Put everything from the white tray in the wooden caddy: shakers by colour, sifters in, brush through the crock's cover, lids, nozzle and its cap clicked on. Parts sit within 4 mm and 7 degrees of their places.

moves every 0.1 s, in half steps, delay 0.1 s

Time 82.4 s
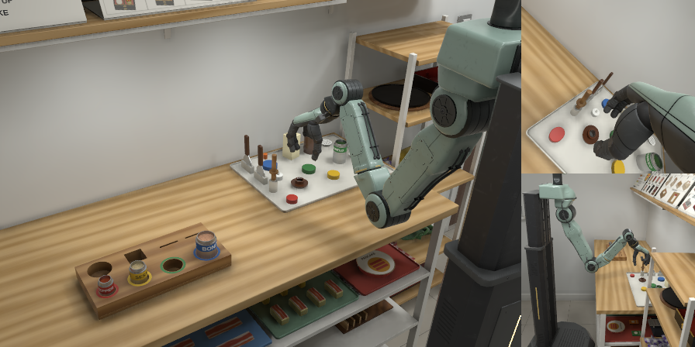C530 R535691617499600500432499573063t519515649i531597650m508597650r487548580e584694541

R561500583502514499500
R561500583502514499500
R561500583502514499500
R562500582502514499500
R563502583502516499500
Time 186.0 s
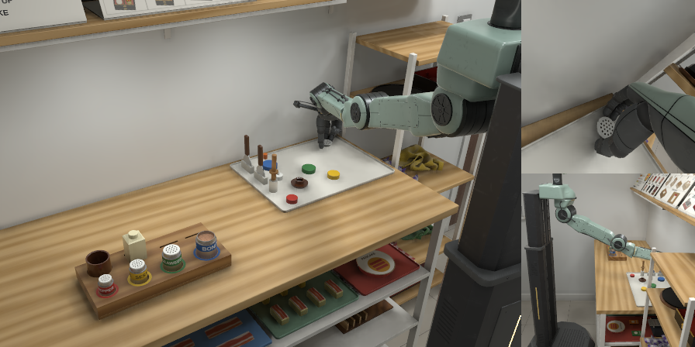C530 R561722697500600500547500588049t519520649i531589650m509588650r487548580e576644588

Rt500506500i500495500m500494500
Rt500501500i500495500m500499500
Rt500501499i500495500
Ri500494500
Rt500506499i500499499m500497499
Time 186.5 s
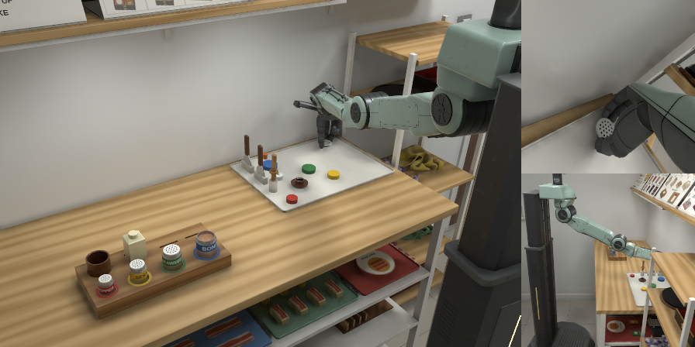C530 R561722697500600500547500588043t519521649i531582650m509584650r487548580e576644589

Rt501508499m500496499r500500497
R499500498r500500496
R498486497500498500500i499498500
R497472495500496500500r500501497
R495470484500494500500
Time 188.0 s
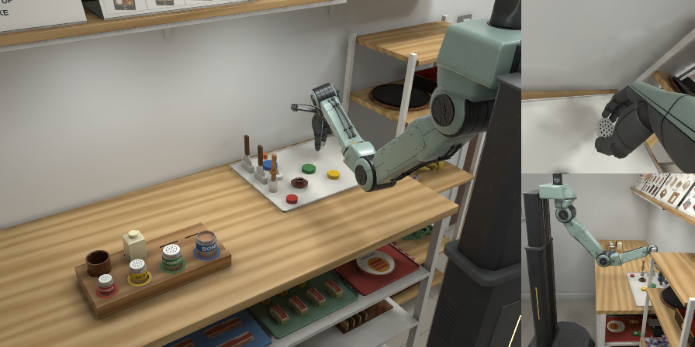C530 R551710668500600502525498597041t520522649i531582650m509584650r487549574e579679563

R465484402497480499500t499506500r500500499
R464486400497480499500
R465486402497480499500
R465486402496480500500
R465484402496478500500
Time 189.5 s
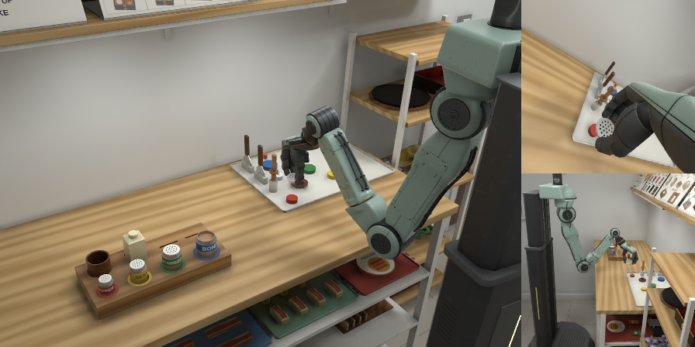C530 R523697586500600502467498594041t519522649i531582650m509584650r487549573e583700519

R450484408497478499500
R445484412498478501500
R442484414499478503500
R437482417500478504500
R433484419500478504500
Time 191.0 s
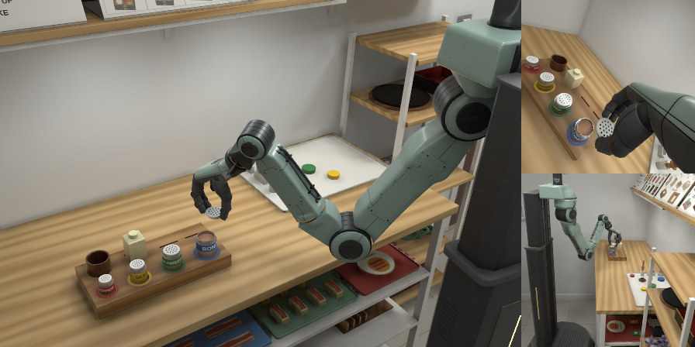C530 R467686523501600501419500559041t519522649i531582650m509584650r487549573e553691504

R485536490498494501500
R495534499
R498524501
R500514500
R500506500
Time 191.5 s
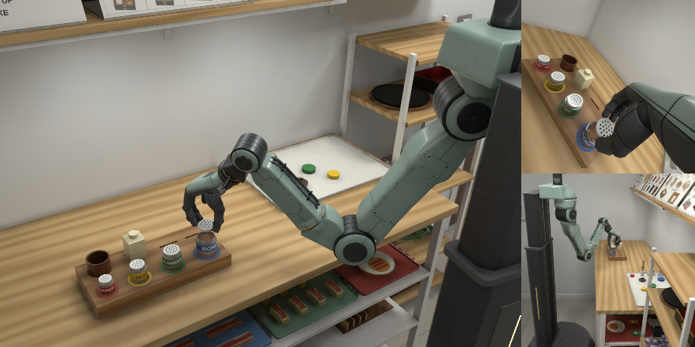C530 R463694521500600500417500556041t519522649i531582650m509584650r487549573e555692503

R500502500501500502500
hold
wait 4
R502500499
hold
hold
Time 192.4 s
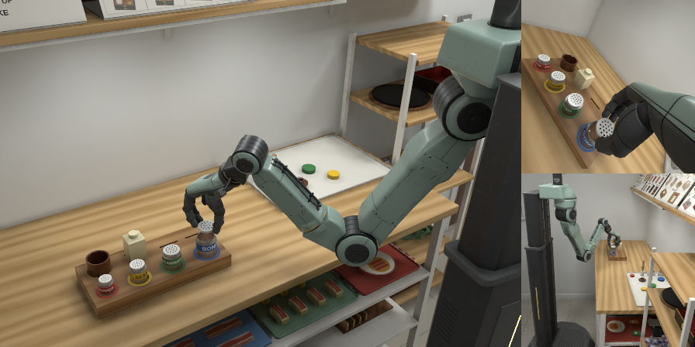C530 R463694521500600501417499556041t519522649i531582650m509584650r487549573e556693503

R497510499499500498500
R494520497
R496524498497500499500
R499524498
R500522500500500500500
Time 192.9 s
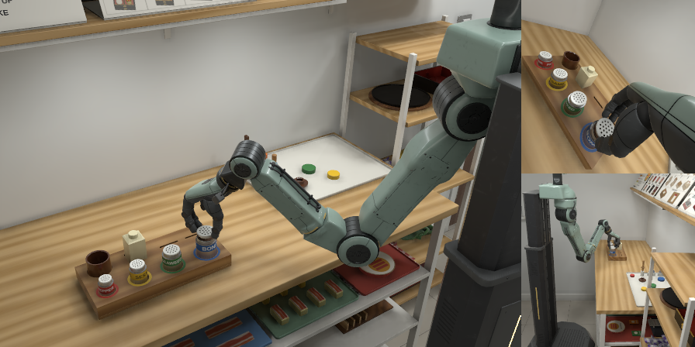C530 R463698520501600499417501555041t519522649i531582650m509584650r487549573e557693503

R500518500
R500510500
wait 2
Rt500503500i500499500m500498500
Rt500501500i500499500m500499500
Rt500499500i500501500m500501500
hold
Rt500499500i500502500m500501500
Rt500499500m500502500
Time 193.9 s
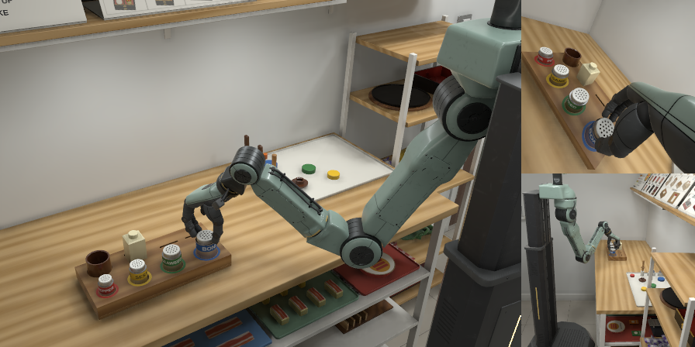C530 R463701520501600499417501555044t519521649i531584650m509585650r487549573e559694503

Rt500495500i500505500m500506500
Rt500493500i500510500m500510500r500499503
Rt500492500i500513500m500511500r500499505
Rt500491500i500512500m500510500r500499505
Rt500494500i500508500r500500503
Rt500498500
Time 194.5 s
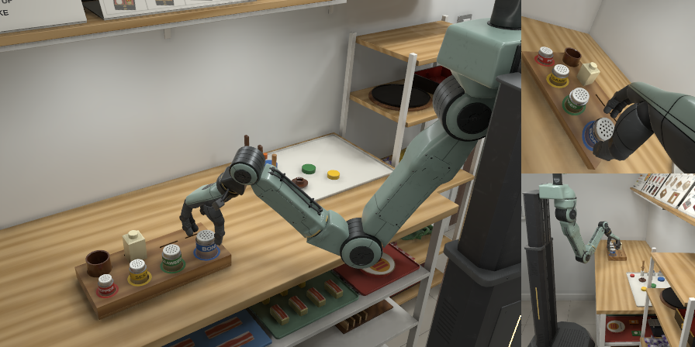C530 R463702520501600499417501555068t519511649i531598650m509599650r487548578e559694503

Rm499502499r500500501
Rt501501500
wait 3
R500498500
R504488502
R508472505500502500500
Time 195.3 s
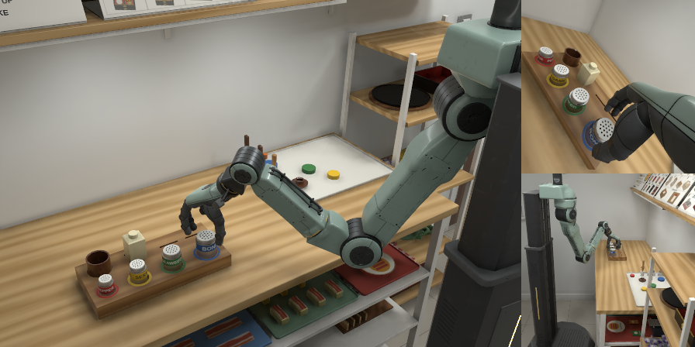C530 R463701520501600499417501555074t520509649i531602650m508603650r487548579e559694503

R522468517500506500500
R545474536500508500500
R565486555500510500500
R577494564500512500500
R581502566500512500500
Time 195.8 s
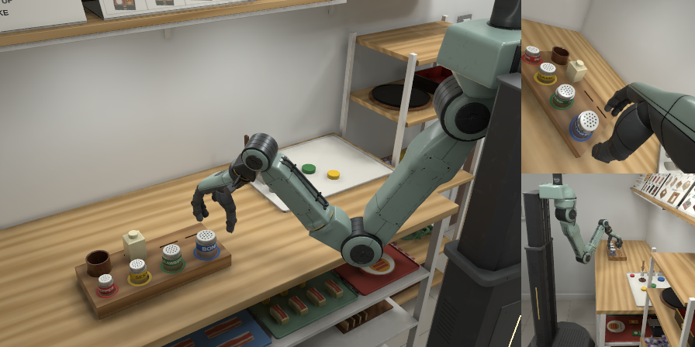C530 R472695528500600500420500560074t520509649i531602650m508603650r487548580e562695505

R583506565501512497500
R584506567501512497500
R582506568501512497500
R582506568502512499500
R581506566502512499500
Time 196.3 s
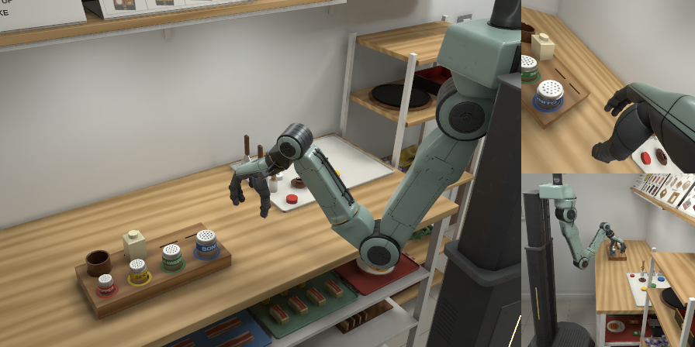C530 R495696547500600499428500569074t520509649i531602650m508603650r487548580e576700509

R579508567501512497500
R577508571501512497500
R573506576502512499500
R570506579502512499500
R563506583502512499500
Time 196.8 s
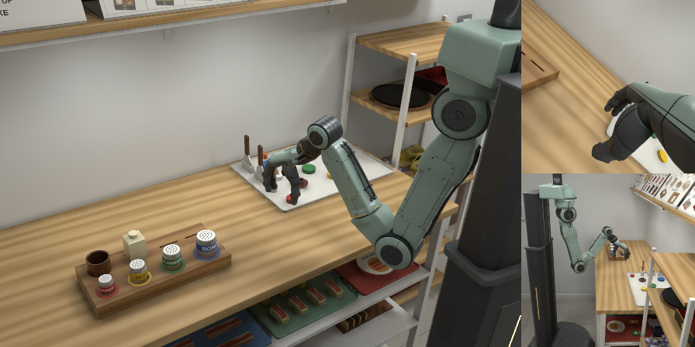C530 R516698566500600500436500577074t520509649i531602650m508603650r487548580e587702512

R555506588502512499500
R543506593502514499500
R533506599502514499500
R521506602502512499500
R510506603502512499500
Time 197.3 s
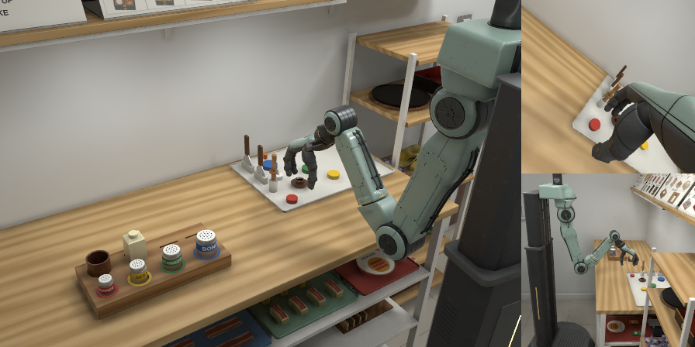C530 R530699592500600500445500584074t520509649i531602650m508603650r487548580e588701520

R502508601502512499500
R499512596502512499500
R498520578503510501500
R497530550504508500500
R497534527
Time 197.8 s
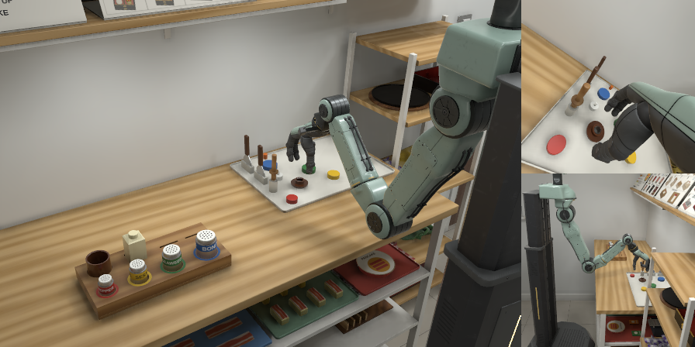C530 R532703618500600499455501589074t520510649i531602650m508603650r487548580e584696534

R498530508503502501500
R497522499
R499512498
R500506500
hold
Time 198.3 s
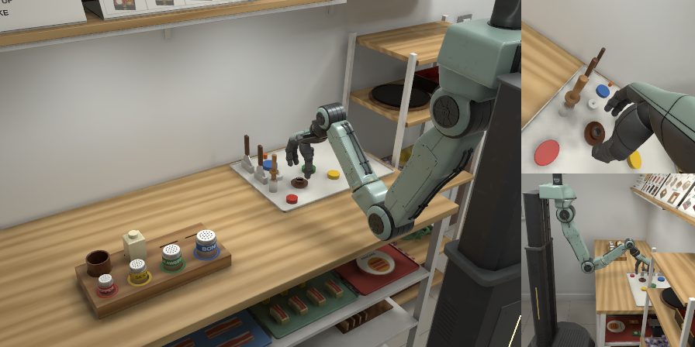C530 R532710622500600500457500590074t520510649i531602650m508603650r487548580e585697533

hold
hold
R500516500
R500536500
R500546500
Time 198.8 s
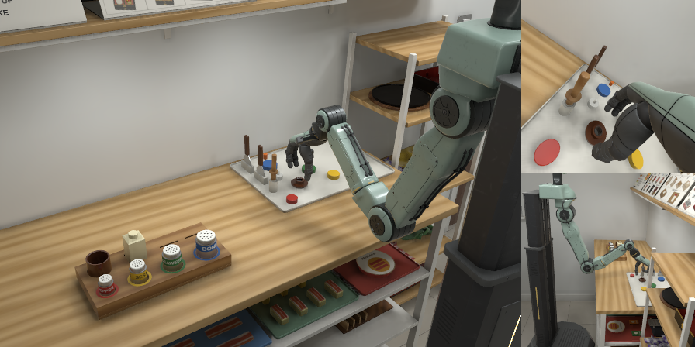C530 R532713622500600500457500590074t520510649i531602650m508603650r487548580e585698532

R500546500
R500538500
R500526500
R500512500
hold
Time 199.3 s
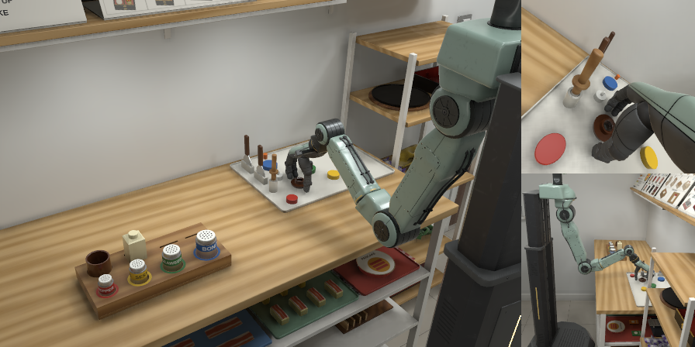C530 R532722622500600500457500590073t520510649i531602650m508603650r487548580e588699528

hold
R500502500t500502500i500497500m500497501
Rt500503500i500496500m500495501
Rm500495500
Rt500503500i500496500m500495500
Rt500503500i500495500m500495500
Rt500503500m500495500
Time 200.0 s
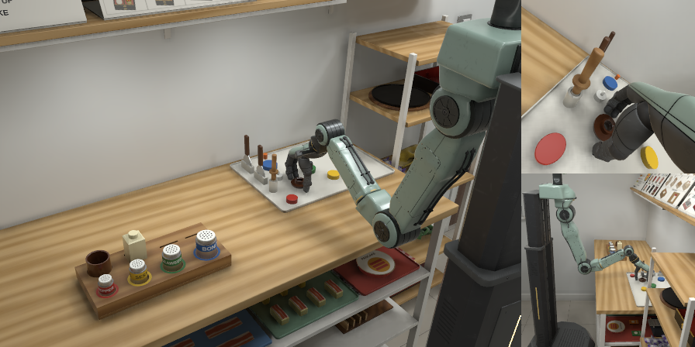C530 R532722622500600500457500590066t520512649i531598650m508597650r487548580e588699528

Rt500504500i500495500m500495500
Ri500494500m500495500
Rt500504500i500494500m500495500
Rt500504500i500494500m500495500
Rt500505500i500493500m501495500
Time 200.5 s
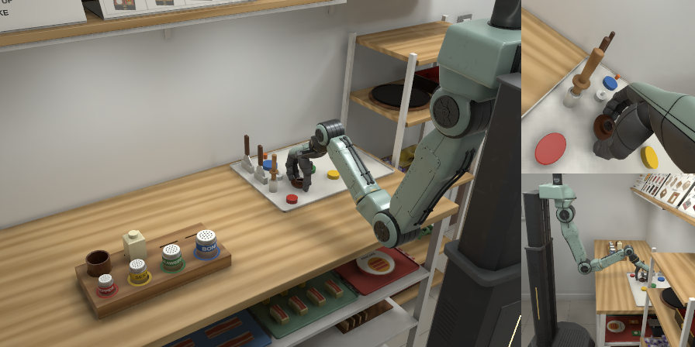C530 R532722622500600500457500590055t520516649i531590650m508589650r487548580e588699528

Rt500505500i500493500m501495500
Rt500502499i500497499m500499499
R500502500500500500500t500507499i499497499m500498499r500500498
R500492500r500500496
R500472500500498500500i499497499m500497499
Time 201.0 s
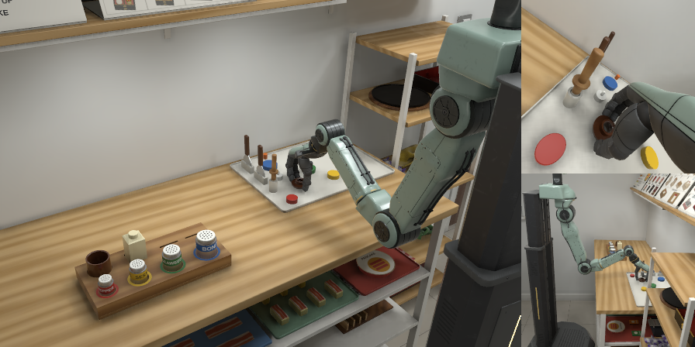C530 R532722622500600500457499590049t520517649i531586650m508586650r487548578e588699527

R500446500500494500500i500496499r500500496
R500424500500492500500
R497410499500488500500r500501497
R495400496499486498500
R485398486499484498500
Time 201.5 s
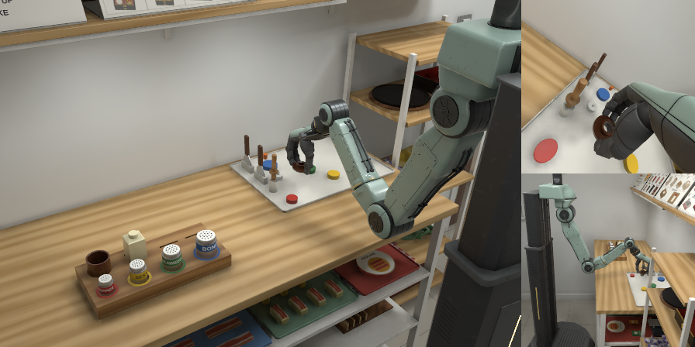C530 R531704621499600501450499587049t519517649i531586650m508586650r487549573e585697534

R471404475498482501500r500501499
R454418462498480501500
R439436448499480498500
R428458438499482498500
R423480432497484499500
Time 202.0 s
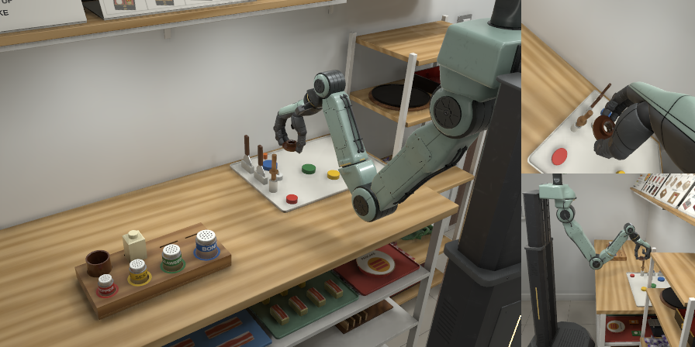C530 R520682611500600501436499577049t519517649i531586650m508586650r487550571e575690544

R421494430498484501500
R421500430500486500500
R423502432500486500500
R421504430498486501500
R421504430498486501500t502507500
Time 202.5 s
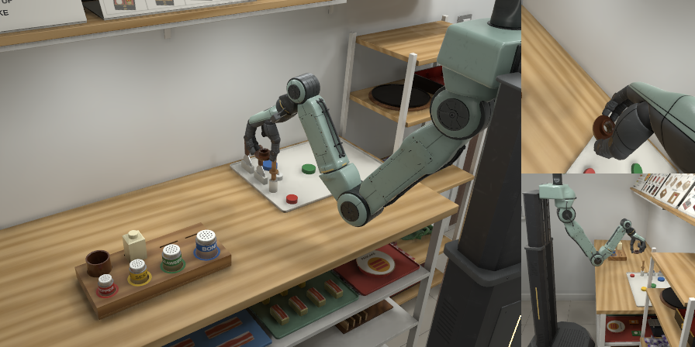C530 R498681592500600501426500567049t519517649i531586650m508586650r487550571e565689537

R421504430498486501500
R424504431499486503500
R424504431501486502500
R421504430500486500500
R421504430498486501500
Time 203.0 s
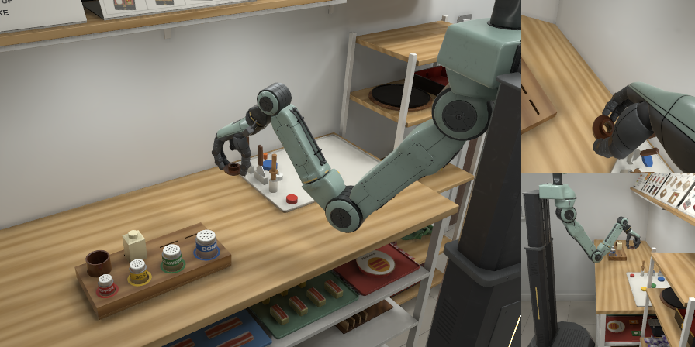C530 R476682572501600501417500556049t521518649i531586650m508586650r487550571e556688529

R423504432499486503500
R423504432499486503500
R424502431499486503500
R424504431501486502500t499506499
R423504432500486500500
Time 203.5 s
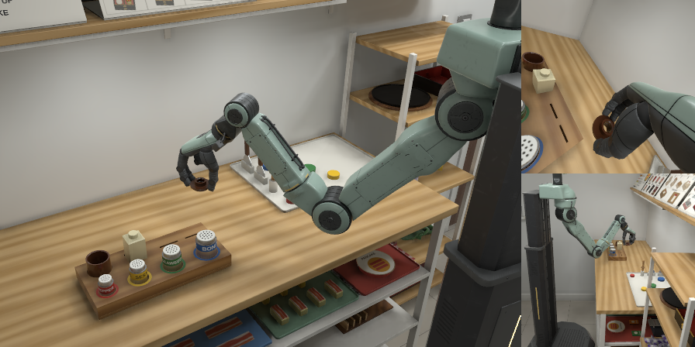C530 R454683552500600500411500545049t521518649i531586650m508586650r487550571e545683522

R423504432498486501500
R423502432499486503500
R423502432499486503500
R423504432499486503500
R421504430499486503500
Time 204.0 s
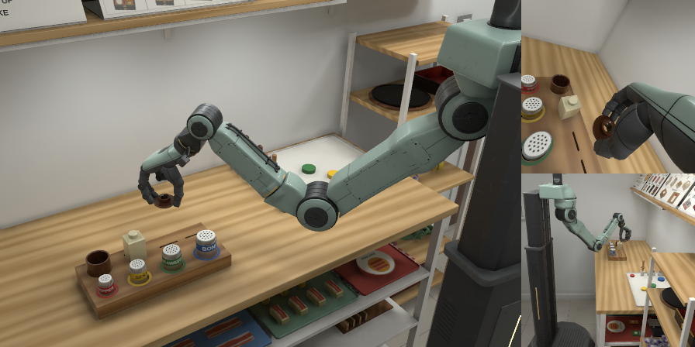C530 R433685533501600500405501532049t520517649i531586650m508586650r487550571e534676514

R423504432499488503500
R423502432501488502500
R423504432501486502500
R424506434499486503500
R427510439499486503500
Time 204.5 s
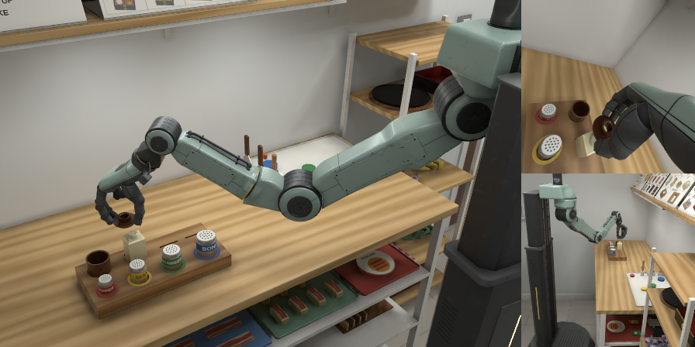C530 R411686513502600500402501519049t520517649i531586650m508586650r487550571e521663506

R435512445500486504500
R450520460500490504500
R472532477498494504500
R490538494
R499534503499500503500
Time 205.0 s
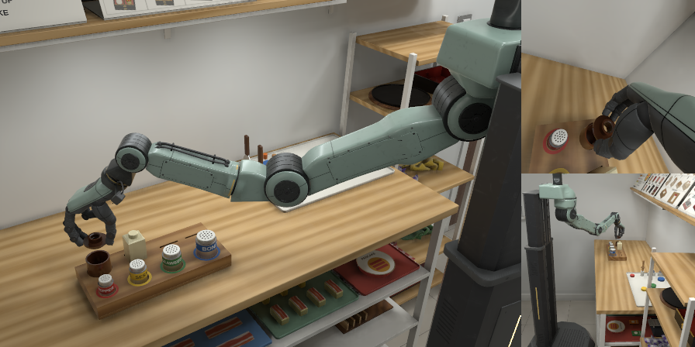C530 R398693501501600500400501510049t520517649i531586650m508586650r487550571e513649501

R500524504
R499512503
R500504500t501507500i499497500
hold
hold
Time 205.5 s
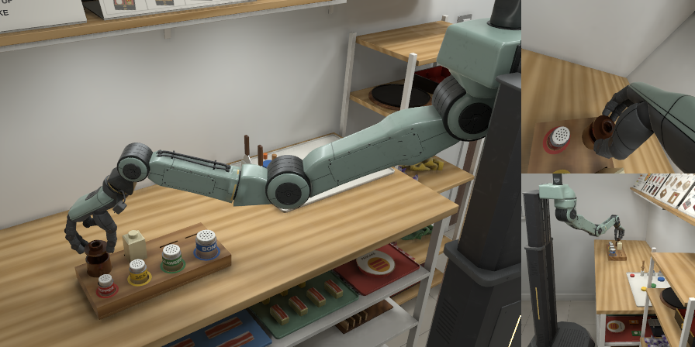C530 R398698501500600500400500510049t520518649i531586650m508586650r487550571e513651501

hold
hold
R498510504
R495522508
R496524505
R498520501
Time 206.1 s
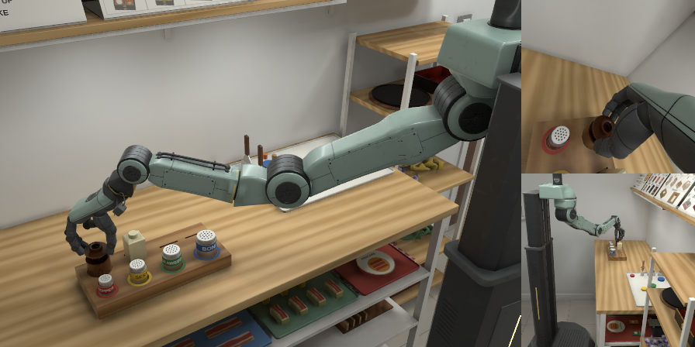C530 R397700502500600500400500510049t520518649i531586650m508586650r487550571e513650502

R502520499
R502518499
hold
R500504500
hold
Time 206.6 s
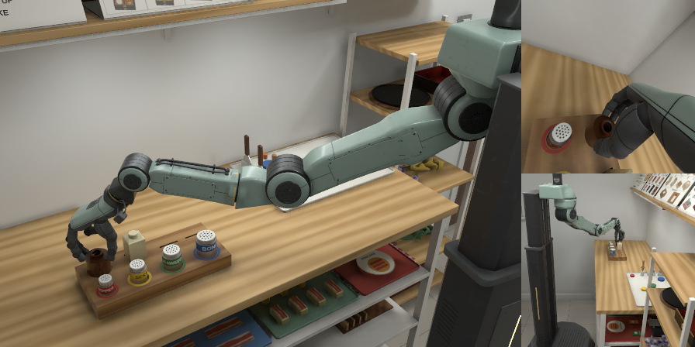C530 R397704502500600500400500510049t520518649i531586650m508586650r487550571e513650502

hold
Rt500505500i500498500m500498500
Rt500502500i500499500m500499500
Rt500499500i500501500m500501500
hold
Rt500499500i500501500m500501500
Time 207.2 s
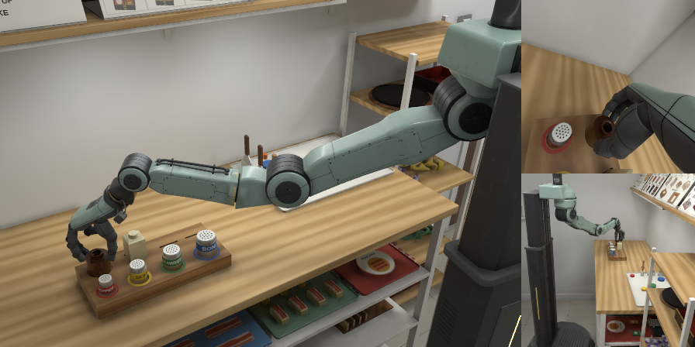C530 R397705502500600500400500510050t520517649i531586650m508586650r487550571e513650502

Ri500501500m500501500
Rt500497500i500503500m500504500
Rt500494500i500508500m500510500r500499502
Rt500492500i500512500m500512500r500499505
Rt500496499m500508500r500499506
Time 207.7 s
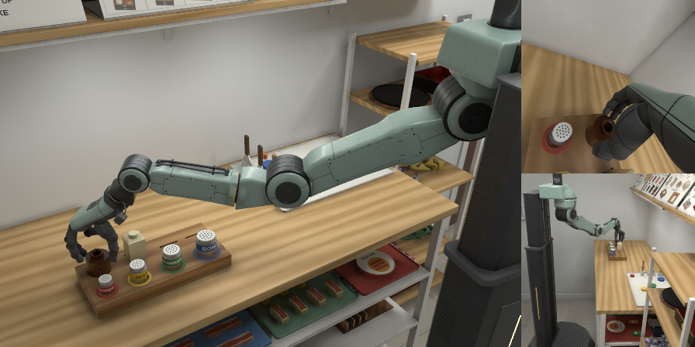C530 R397705502500600500400500510063t520511649i531593651m508594650r487549573e513650502

Rt500501499r500499505
R501498502t500503500i500501499
Rt500503500r500500502
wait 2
R500498500
R500494500
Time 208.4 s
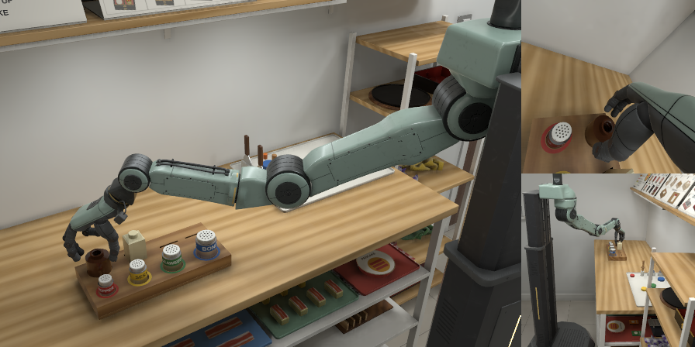C530 R397705502500600500400500510069t520512648i531600650m508600650r487548580e513651502

R500480500
R504462502502504499500
R519448517502510499500
R537444534500514500500
R553456550500514500500
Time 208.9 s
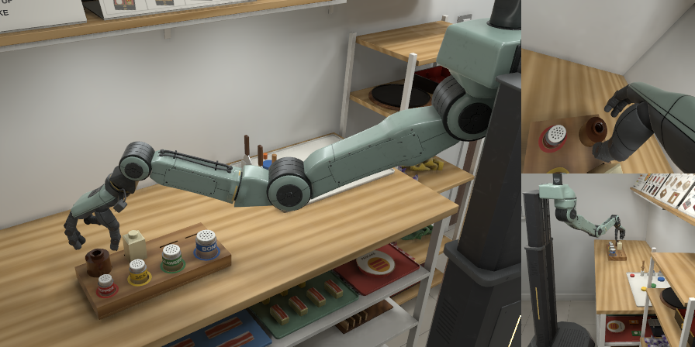C530 R399696505500600501401500515069t520512648i531600650m508600650r487548580e514652502

R563468560499514498500
R569478566499516498500
R572484571501516497500
R575490572501516497500
R573492573501514497500
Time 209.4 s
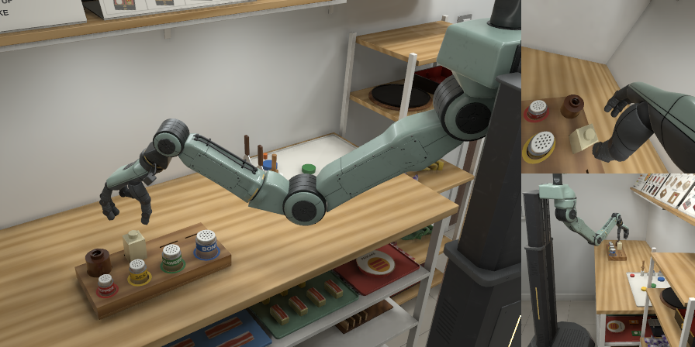C530 R417688522499600501404499529069t520512648i531600650m508600650r487548580e525667508

R574494574500514496500
R576492573498516497500
R576492573499516498500
R576492573501514497500
R576492573501514497500
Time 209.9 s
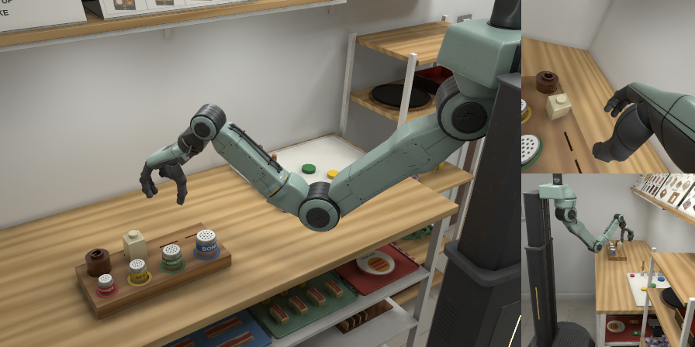C530 R438685542499600500410499543069t520512648i531600650m508600650r487548580e535677516

R575492572501516497500
R575494572501516497500
R574492574501514497500
R576492573501514497500
R576492573499514498500
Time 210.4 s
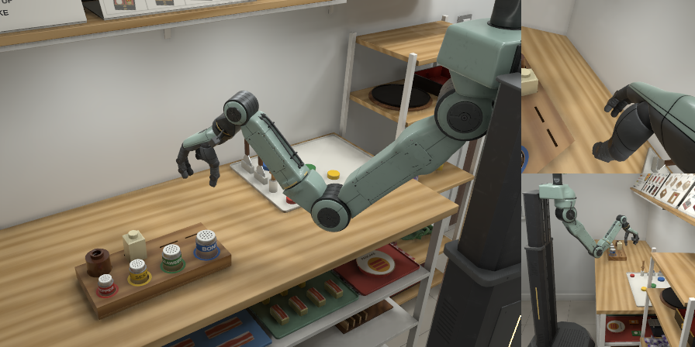C530 R459682563499600501417499555069t520512648i531600650m508600650r487548580e545683523

R576492573499516498500
R573490573501516497500
R575492572501514497500
R575492572499514498500
R575492572500516500500
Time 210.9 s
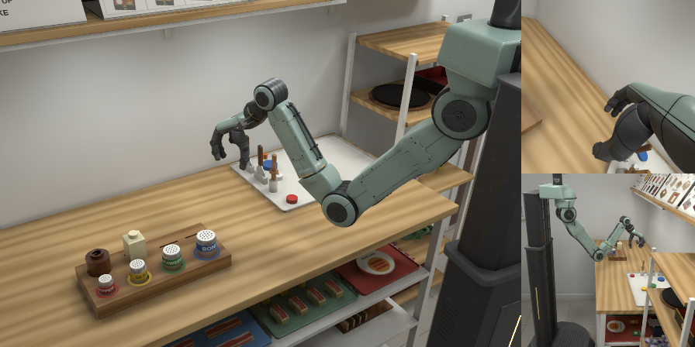C530 R480680583499600500425499567069t520512648i531600650m508600650r487548580e554685532

R573490573502516499500
R572492571501514497500
R572492571501514497500
R571496569500516500500
R568500564500516500500
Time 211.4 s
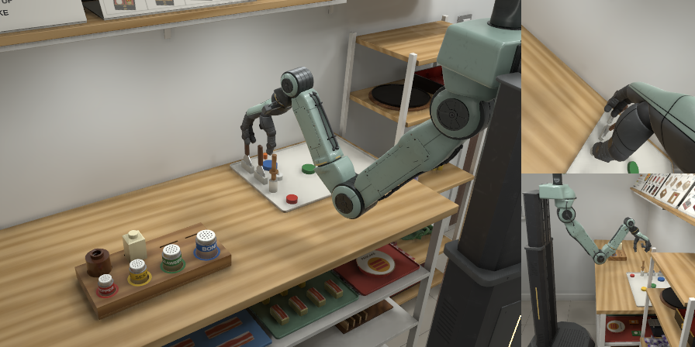C530 R500678603499600500436500577069t520512648i531600650m508600650r487548580e562686541

R552514548502512499500
R529528529502508499500
R513532513
R504528502502502499500
R500518500
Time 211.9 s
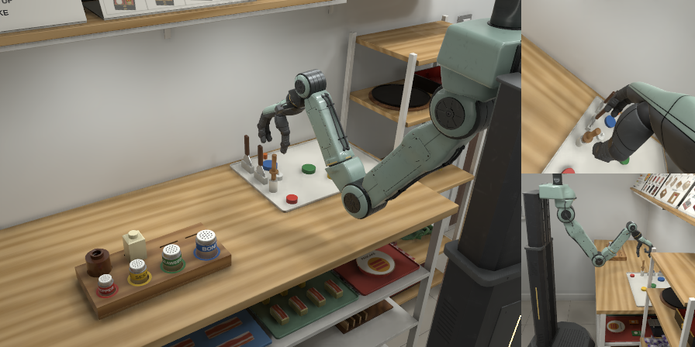C530 R510683613499600500442499582069t520512648i531600650m508600650r487548580e568687544

R500508500
R500504500
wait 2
Rt499502500i500499500m500499500
Rt499505500i500495500m500496500
Rt500508500i500492500m500492500
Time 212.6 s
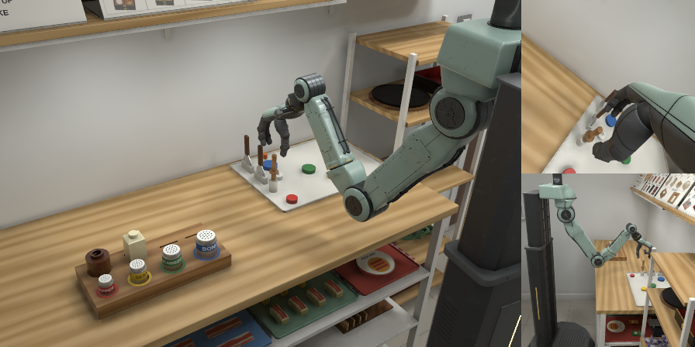C530 R510685613500600501443499582068t520512648i531600650m508599650r487548580e569689542

Rt500510500i500490500m500490500
Rt500511500i500489500m500489500
Rt500510500i500489500m500490500
Rt500508500i500496500m500495500
Rt500502500i500496500m500496500
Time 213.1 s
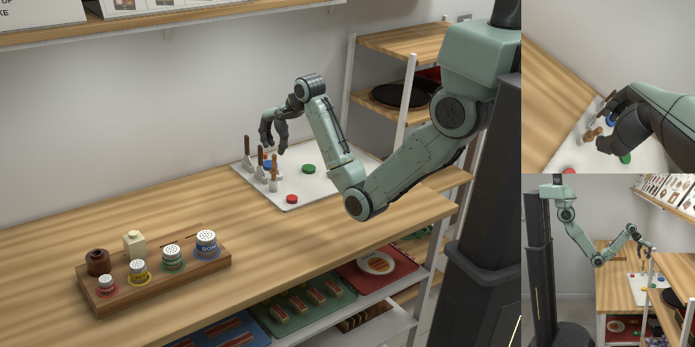C530 R510685612500600501443499582039t520527649i531584650m508585650r487548580e569689542

Rt500502500
Rt500503499i499497500m500497499r500500499
Rt500499500i500501500m500499500r499500500
Rt500501500i499500500
R500502500t500507499i500497499m500497499r500500498
R500512500t500499500i500501500m500501500r501500500
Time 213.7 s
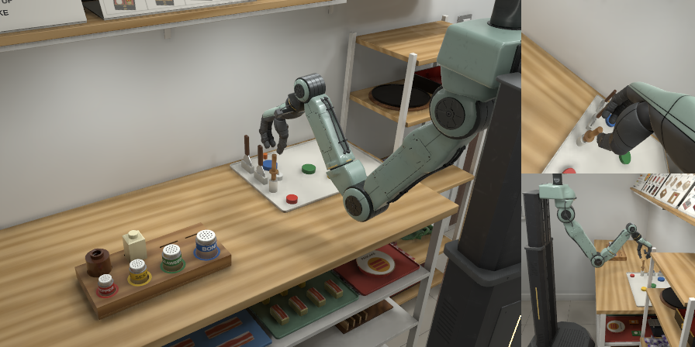C530 R510685612500600501443499582031t520530648i531581650m508580650r486548579e569689542

R500526500t500499501i500501501
R500538500t500497501i500501501m500502501
R500546500
R499548498
R500544500
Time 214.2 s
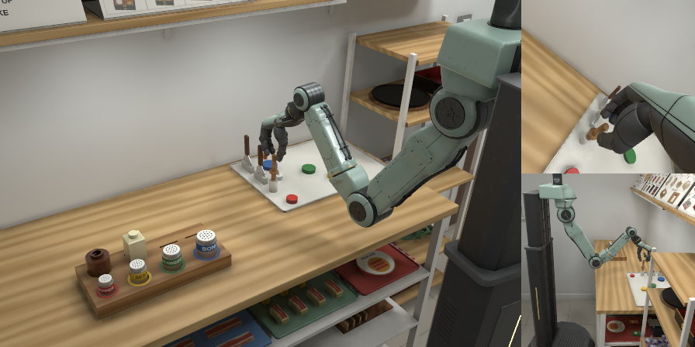C530 R510693612500600501443499582030t519531649i530581650m508581650r487548579e572691539

R500534500
R500522500
R500512500
hold
hold
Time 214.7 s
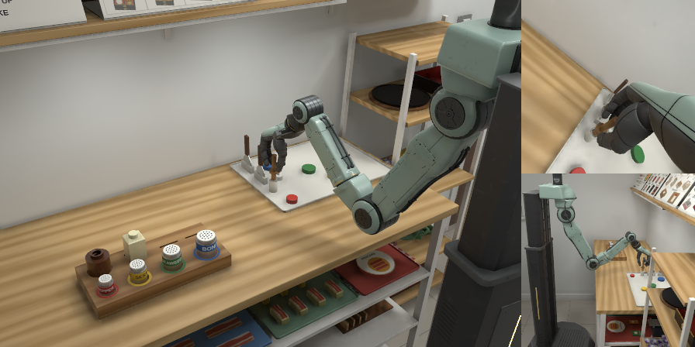C530 R510702612500600501443499582030t520531649i530581650m508581650r487548579e575694535

Rt500502500i500498500m500499500
Rt500505500i500495500m500495500
Rt500506500i500494500m500495500
Rt500505500i500494500m500495500
Rt500505500i500494500m500495500
Rt500505500i500494500m500495500
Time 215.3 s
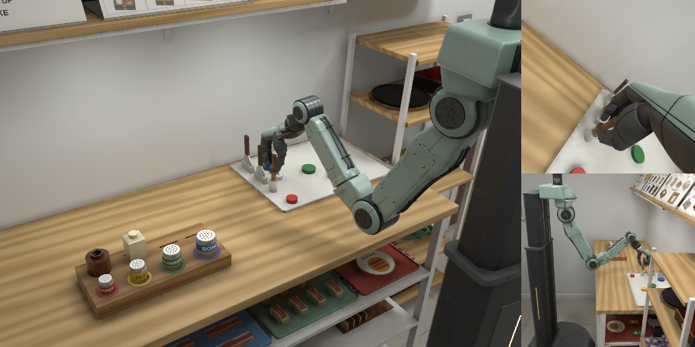C530 R510702613500600501443499582017t520538649i530573650m508575650r487548579e575694535

Rt500505500i500494500m500494500
Rt500505500i500494500m500494500
Rt500502500i500494500m500494500
Rt500504499i500498499m500498499
Rt501510497i499497498m499497498r500500498
